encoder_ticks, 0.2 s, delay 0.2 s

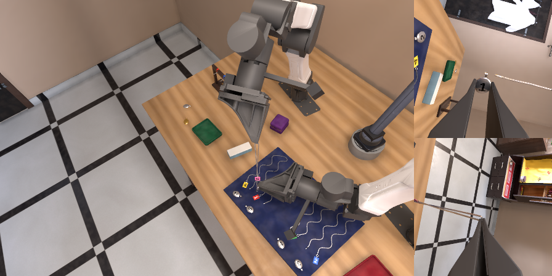R joints 34 20 37 69 82 83, 415 14 1192, 59 55 -59, 41 42 81, 1. L joints 40 9 154 -69 78 -89, 400 21 927, 61 -79 -8, 8 -4 100, 18. Camera 561 291 1682, -9 -55 -83, -91 38 -15
2430,2273,2471,2837,2986,2988,1,2508,2155,3800,1265,2935,1039,18

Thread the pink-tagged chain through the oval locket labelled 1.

2430,2273,2471,2837,2986,2988,0,2508,2152,3800,1265,2939,1039,17
